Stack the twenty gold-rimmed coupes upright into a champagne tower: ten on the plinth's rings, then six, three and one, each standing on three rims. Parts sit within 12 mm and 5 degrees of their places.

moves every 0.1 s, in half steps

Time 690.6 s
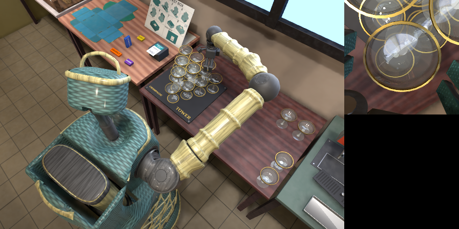C558 R554760504500600500525500597112e589677391

R543454470500502500500
R565468456500504500500
R582486446500504500500
R590500443500506500500
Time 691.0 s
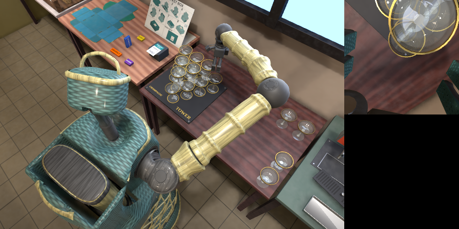C558 R566752496500600501527499596112e595674380

R592512439498506501500
R592518439498506501500
R592520439500506500500
R591522442499506498500
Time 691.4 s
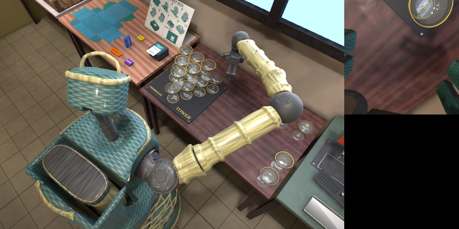C558 R586756483499600501531500595112e604678365

R588524441499506498500
R588526441499506498500
R588526441500506500500
R590526440500506500500
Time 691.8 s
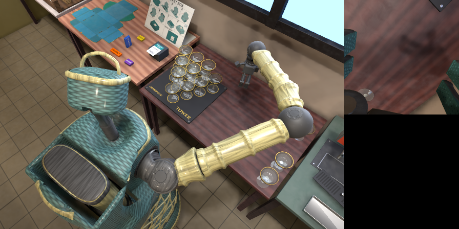C558 R606761471500600500535500594112e610682352

R590526440500506500500
R588526441499506498500
R588526441499506498500
R590524443499506498500
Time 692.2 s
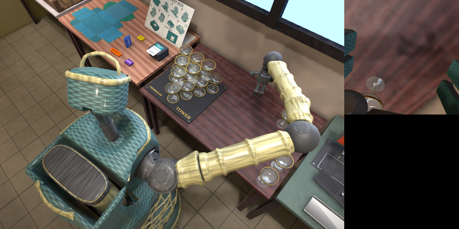C558 R625767458500600500539500592112e614687340

R590524440500506500500
R590526440500508500500
R588528441499508498500
R587528442499506498500
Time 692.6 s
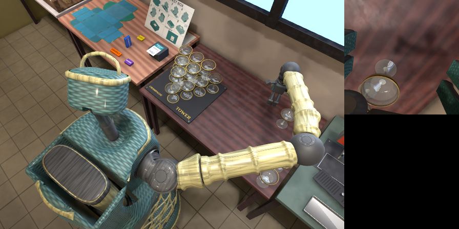C558 R645773445499600500544500590112e617691331

R585530444499506498500
R585534444502506499500
R579536448502504499500
R566536455499504498500
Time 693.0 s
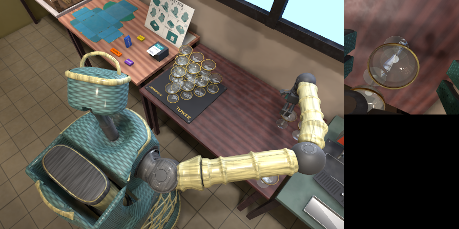C558 R662779435499600500547500588112e618697325

R542532473499504498500
R522524486
R508512494
hold
